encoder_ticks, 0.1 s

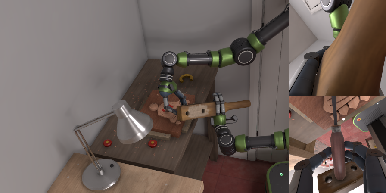R joints -10 47 53 46 -79 159, 685 35 137, -38 39 -84, -73 -69 0, 22, tips 0 -19 145, 12 20 145, -12 20 146. L joints -4 3 78 99 -73 -111, 511 -8 179, 7 -70 71, 31 -66 -68, 0, tips 0 1 142, 12 -2 144, -12 -9 142. Torso joints 607. Base. Camera 519 1300 1275, 19 -76 -63, -98 -11 -16
1929,2588,2646,2567,1153,3853,22,0,-19,145,12,20,145,-12,20,146,2004,2085,2941,3174,1221,788,0,0,1,142,12,-2,144,-12,-9,142,607,0,0,2048

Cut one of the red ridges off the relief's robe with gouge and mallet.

1929,2585,2648,2567,1151,3853,7,0,5,134,12,-1,137,-12,1,138,2020,1992,3075,3208,1341,659,0,0,-17,129,12,14,136,-12,-1,139,607,0,0,2047
